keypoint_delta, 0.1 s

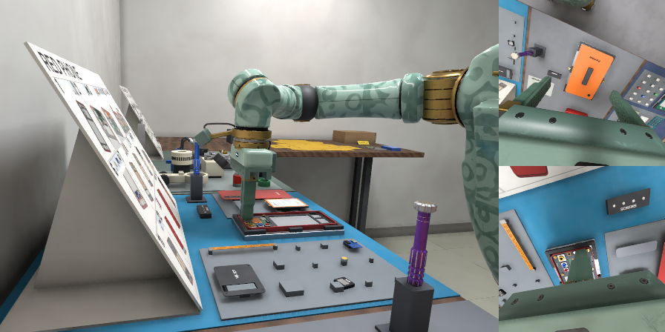R 4 196 614, -1 100 -1, -26 0 97, 0. L 233 -14 150, 0 100 0, 40 0 -91, 110. Base. Camera 221, 1 18 98, 100 -5 0

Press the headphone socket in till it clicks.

R497502500506499497504499506 L498500500 B500500500
